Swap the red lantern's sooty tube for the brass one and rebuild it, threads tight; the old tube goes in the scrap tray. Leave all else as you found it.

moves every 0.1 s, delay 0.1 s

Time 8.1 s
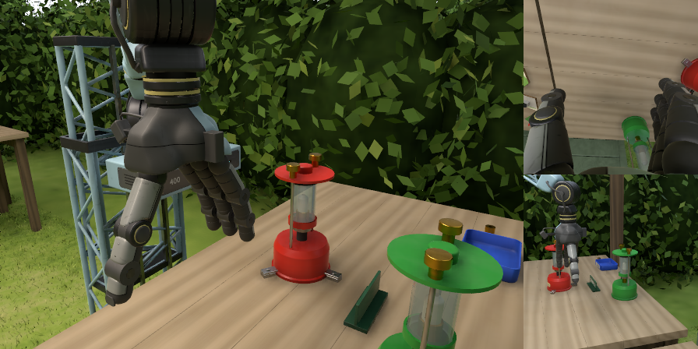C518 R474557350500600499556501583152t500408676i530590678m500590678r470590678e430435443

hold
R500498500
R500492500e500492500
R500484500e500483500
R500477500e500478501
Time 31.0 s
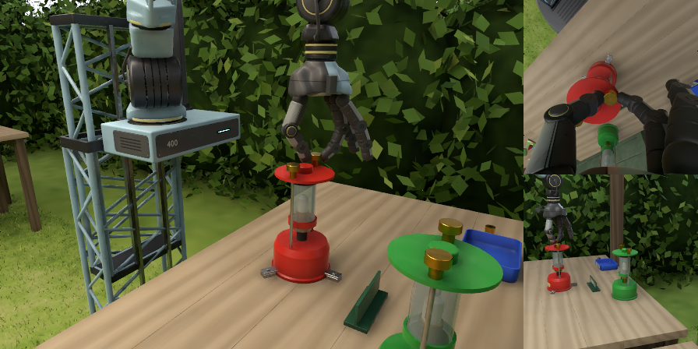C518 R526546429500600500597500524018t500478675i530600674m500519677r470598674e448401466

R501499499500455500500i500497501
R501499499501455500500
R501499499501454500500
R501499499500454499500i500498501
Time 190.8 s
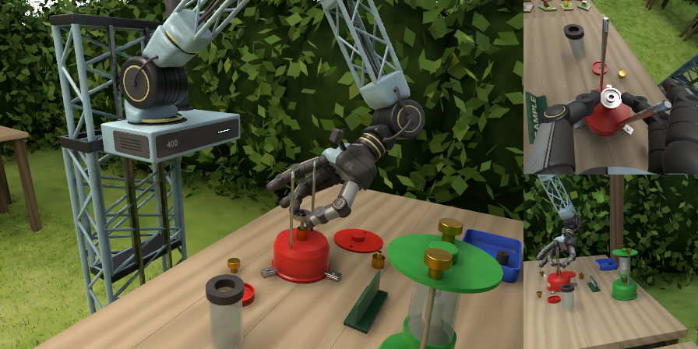C518 R521576420429562467452491587032t500472676i530595676m500527678r470595677e510436462

R500512500
R500513500
R499510500t500507498m500489497
R499507500t500502499m500496499
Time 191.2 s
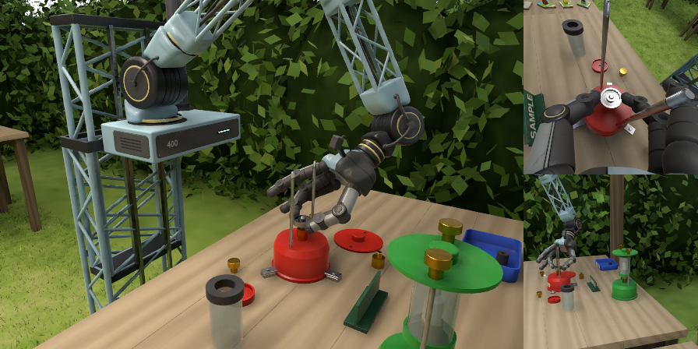C518 R521580420429562467452491587032t500472676i530595676m500527678r470595677e512439461

R500505500t500499500m500501500
hold
Rt500499500m500501500
hold
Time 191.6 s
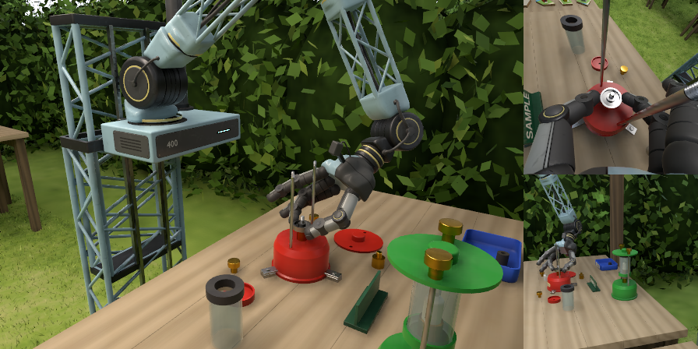C518 R521582420429562467452491587036t500470676i530595676m500529678r470595677e513441460

Rt500497500m500503500
Rt500494500i500510495m500506500r500510495
Ri500519489m500505500r500517491
Ri500520488m500502500r500521487
R500498500i500518488r500517488
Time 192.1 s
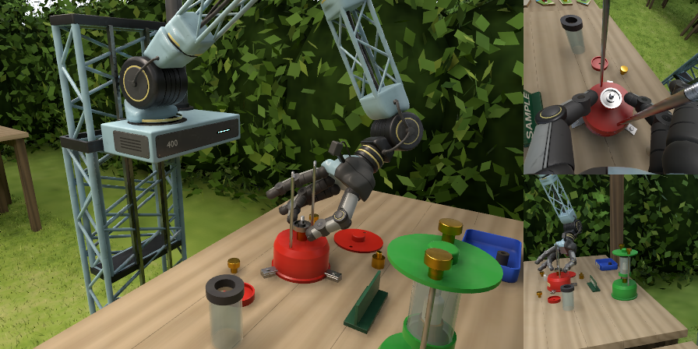C518 R521582420429562467452491587046t500465676i530608669m500534678r470608670e513441460

R500489500r500510492
R499477500500501500500t500498500i500507494m500502500r500509493
R499463499500505498500t500495500m500505500r500505496
R499452497501511496500t500491500i500503498m500509500r500504496
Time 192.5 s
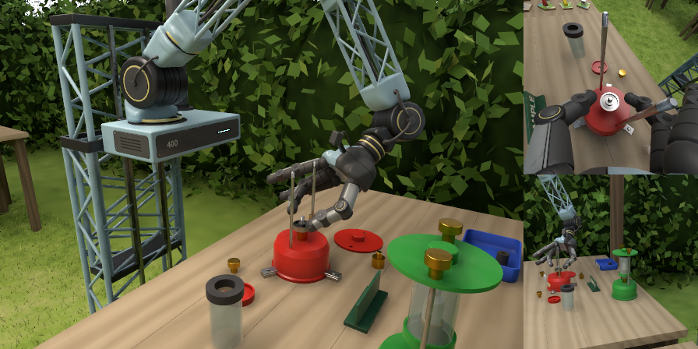C518 R521575420428562468453491588049t500463676i530622659m500535678r470622660e510437461

R496446495502517495500t500492500m500508500
R493446493502522494500t500494500
R491448490501527492500
R488452487500532491500
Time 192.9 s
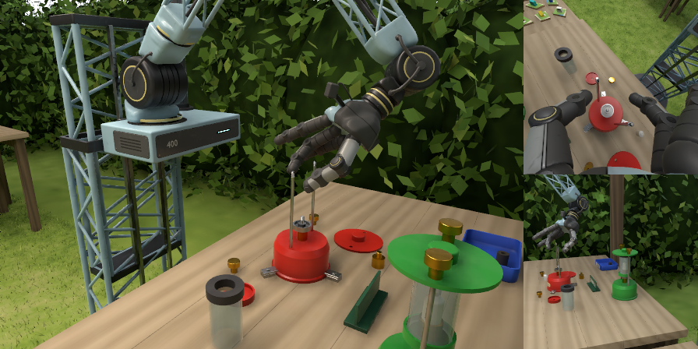C518 R519552419429569489477493597065t500455676i530624657m500543678r470624657e496424461

R484460484499536489500
R482468482498539488500
R480478482496541488500
R478487482494541489500
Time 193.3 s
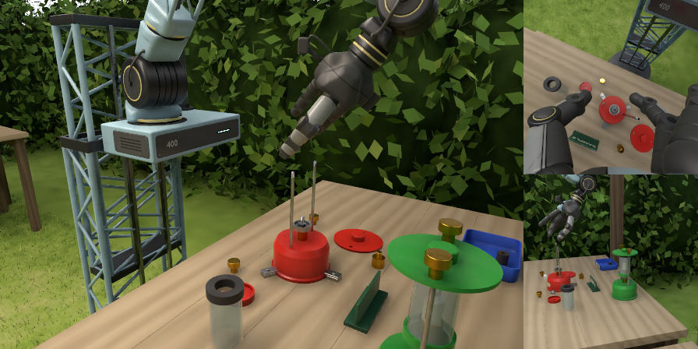C518 R513536413445581522530495595066t500454676i530625657m500544678r470625657e479415458

R477496483493541490500
R477504483491541491500
R478512483489541492500
R479518484488540494500
